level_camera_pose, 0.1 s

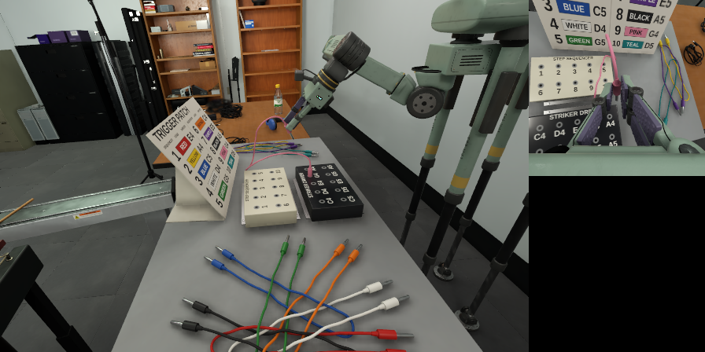R 69 236 743, -60 78 19, 7 -18 98, 13. Base. Camera 447, -3 49 87, 100 6 0
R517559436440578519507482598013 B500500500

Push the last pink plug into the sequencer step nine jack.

R512561429428567517512488599000
